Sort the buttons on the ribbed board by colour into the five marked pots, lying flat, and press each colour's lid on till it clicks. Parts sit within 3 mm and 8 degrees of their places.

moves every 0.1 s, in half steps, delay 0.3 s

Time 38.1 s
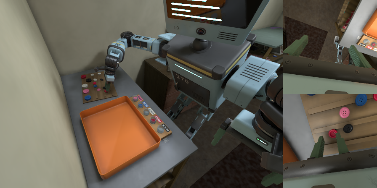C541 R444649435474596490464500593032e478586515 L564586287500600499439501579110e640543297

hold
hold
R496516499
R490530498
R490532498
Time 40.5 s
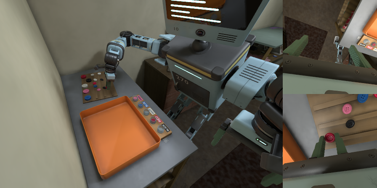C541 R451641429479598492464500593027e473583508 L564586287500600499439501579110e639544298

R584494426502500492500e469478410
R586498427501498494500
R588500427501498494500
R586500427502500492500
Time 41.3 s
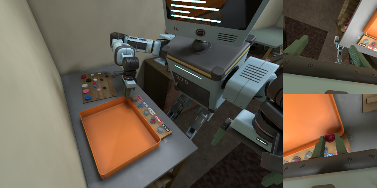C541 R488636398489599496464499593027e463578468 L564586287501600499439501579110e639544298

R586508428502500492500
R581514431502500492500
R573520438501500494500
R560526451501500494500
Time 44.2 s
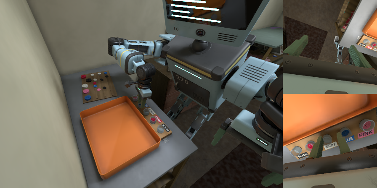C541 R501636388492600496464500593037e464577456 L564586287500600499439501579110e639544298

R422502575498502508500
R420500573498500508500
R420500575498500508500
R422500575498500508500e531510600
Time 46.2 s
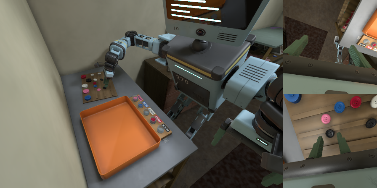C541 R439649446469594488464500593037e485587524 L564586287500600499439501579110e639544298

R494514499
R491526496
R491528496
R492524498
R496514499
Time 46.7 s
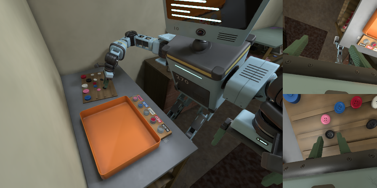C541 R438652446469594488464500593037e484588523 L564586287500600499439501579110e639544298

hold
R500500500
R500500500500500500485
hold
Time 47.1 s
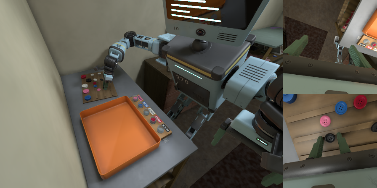C541 R437656446469594488464500593037e483588522 L564586287500600499439501579110e639544298

hold
hold
hold
hold
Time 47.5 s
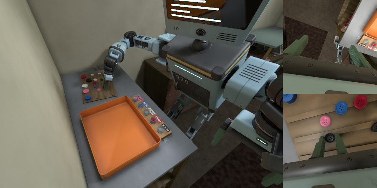C541 R437656446469594488464500593027e483588522 L564586287500600499439501579110e639544298

R500486498500500498500
R505470495501500496500
R516448483501500494500
R532432471501500494500
R551434451503500495500e476482473
R565448436503500495500e465478456
R574464426502500492500e459476442
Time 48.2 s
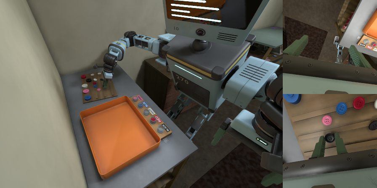C541 R439647443472595489464501593027e482587521 L564586287500600499439501579110e639544298

R577478422502500492500
R579488421502500492500
R582494419502500492500
R582498419502500492500
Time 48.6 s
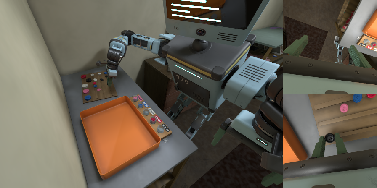C541 R456637427477597491464500593027e474582510 L564586287501600499439501579110e639544298

R582500419501500494500e466482395
R580500417501500494500
R580500419502500492500
R582500419502500492500
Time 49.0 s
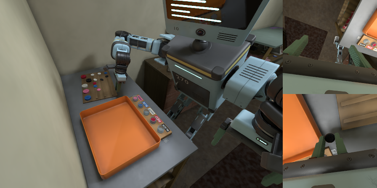C541 R471636412481598493464500593027e466579489 L564586287501600499439501579110e639544298

R582500419502498492500e498488382
R582500419501498494500
R582500419501500494500
R581502421502500492500
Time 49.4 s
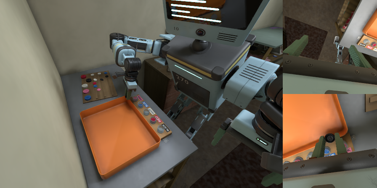C541 R489636395486599495464500593027e463577464 L564586287501600499439501579110e639544298

R579502421500500492500
R580504419500500492500e538500396
R579506421502500492500
R576510424501500494500
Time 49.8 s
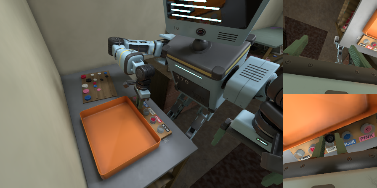C541 R507636378491600497464499593027e468577440 L564586287501600499439501579110e639544298

R573514431501500494500
R560520443501500494500
R544522457501500494500
R525522475501500494500
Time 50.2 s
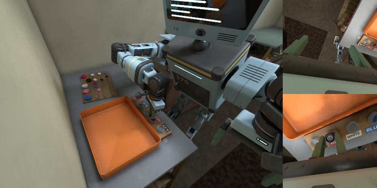C541 R524638361495600499464499593027e478578419 L564586287500600499439501579110e639544298

R511518488
R503512497499500498500
hold
hold
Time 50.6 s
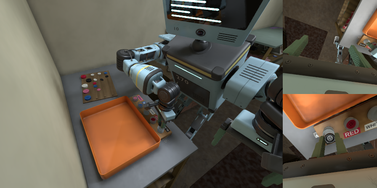C541 R532643353500600500464499593027e483582412 L564586287500600499439501579110e639544298

hold
R500506500
R500514500
R500516500
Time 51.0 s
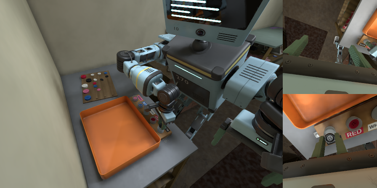C541 R532643353500600500464500593027e483583413 L564586287500600499439501579110e639544298

R500512500500500500510
hold
hold
R500500500
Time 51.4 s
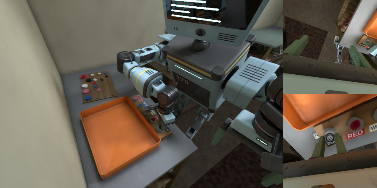C541 R532646353500600500464500593027e483584413 L564586287500600499439501579110e639544298

hold
hold
hold
hold
hold
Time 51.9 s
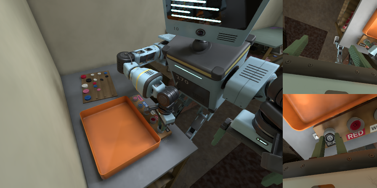C541 R532646353500600500464500593037e483584413 L564586287500600499439501579110e639544298

hold
R497488503500500500496
R490476508
R472466522
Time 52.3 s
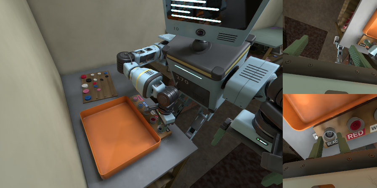C541 R532646353500600500464500593037e483584413 L564586287500600499439501579110e639544298

R453464542
R435470556
R424478564
R419486569e452488593
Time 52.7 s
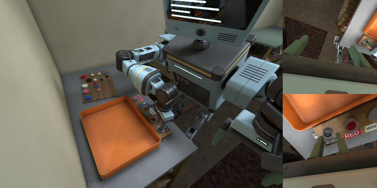C541 R527640358500600500464500593033e478581419 L564586287500600499439501579110e639544298

R419492571e460488593
R419496571502500500500
R419500571
R419500571
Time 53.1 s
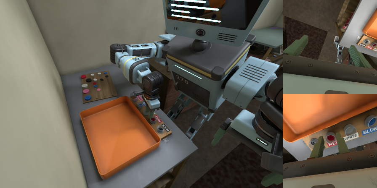C541 R512636370500600499464501593033e468579438 L564586287500600499439501579110e639544298

R419500569
R419500569
R419500569e497500594
R417500570
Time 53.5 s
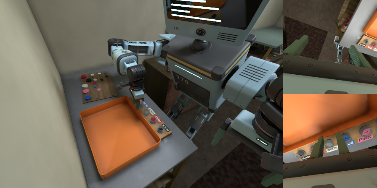C541 R492636387500600500464500593033e463580459 L564586287500600499439501579110e639544298

R417500570
R419500569
R419500569502500500500
R419500569
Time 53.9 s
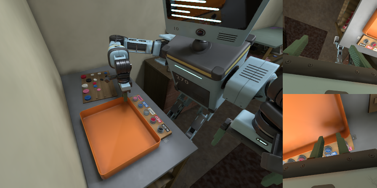C541 R476636400500600500464501593033e464581479 L564586287500600499439501579110e639544298

R419500569e518502562
R419502571e519498556
R419506569
R419510569
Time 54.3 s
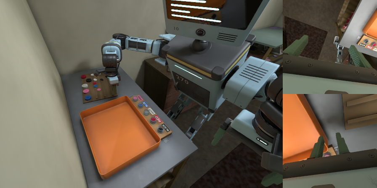C541 R459636415500600500464500593033e467582494 L564586287500600499439501579110e639544298

R420518567
R427524562
R437532554
R453538540
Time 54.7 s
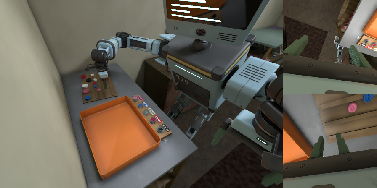C541 R439638431500600500464500593033e470584502 L564586287500600499439501579110e639544298

R469538525
R485532513
R495522505500500500500
R500512502
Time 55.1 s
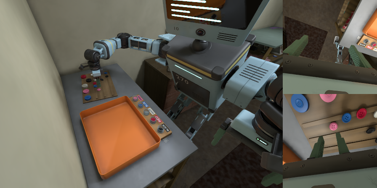C541 R428646440500600500464500593033e471586505 L564586287500600499439501579110e639544298

hold
hold
R499508498
R499516498
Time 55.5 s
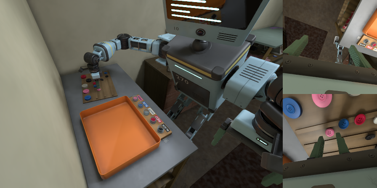C541 R427649441500600500464500593033e472587505 L564586287500600499439501579110e639544298

R498526500
R498532501e496502493
R500526500
R500514500
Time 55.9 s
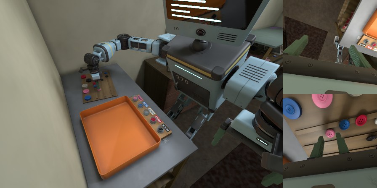C541 R427651441500600500464500593033e471588504 L564586287500600499439501579110e639544298

R500506500
hold
hold
R500500500500500500489
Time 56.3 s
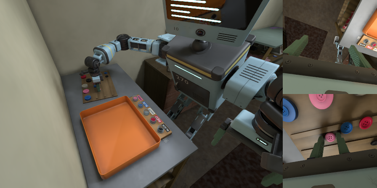C541 R427656441500600500464500593033e471588504 L564586287500600499439501579110e639544298

hold
hold
hold
hold
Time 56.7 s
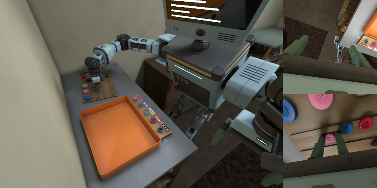C541 R427656441500600500464500593027e471588504 L564586287500600499439501579110e639544298

hold
R502490500
R504474499
R516450494
R530434487
R553434476
R576444467
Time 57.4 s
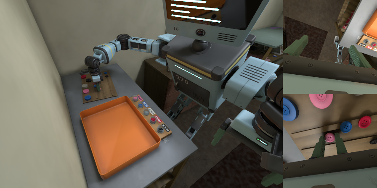C541 R428652441500600500464500593027e471587505 L564586287500600499439501579110e639544298

R590460462
R594474461
R596484460e496488493
R599492459
